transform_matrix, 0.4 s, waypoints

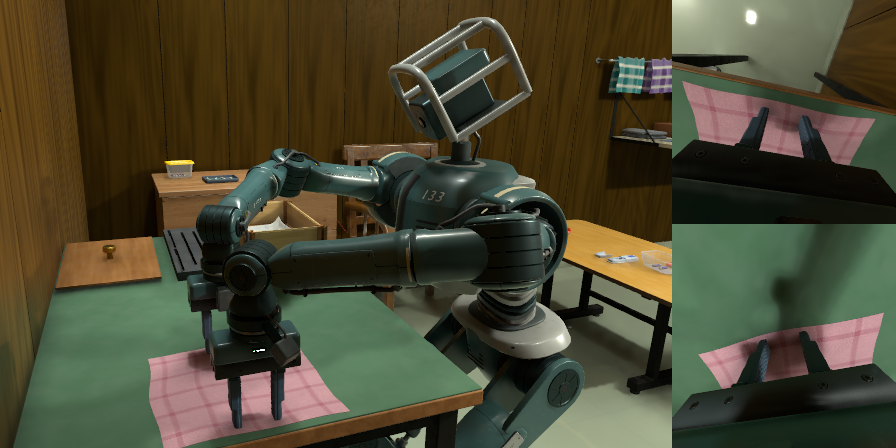R 520 83 13, 0 0 -100, -100 -1 0, 43. L 513 298 14, -1 -1 -100, 100 0 -1, 43. Base. Camera 648 946 458, -34 -90 -26, -94 35 2
right matrix: 0.006 -1.000 -0.002 0.520 -1.000 -0.006 -0.002 0.083 0.002 0.002 -1.000 0.013; gripper: 0.043
left matrix: -0.004 1.000 -0.007 0.513 1.000 0.004 -0.011 0.298 -0.011 -0.007 -1.000 0.014; gripper: 0.043
base: 0.000 0.000 0.000

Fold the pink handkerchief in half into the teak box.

right matrix: 0.007 -1.000 -0.003 0.520 -1.000 -0.007 -0.002 0.083 0.002 0.003 -1.000 0.009
left matrix: -0.004 1.000 -0.007 0.513 1.000 0.004 -0.010 0.298 -0.010 -0.007 -1.000 0.009
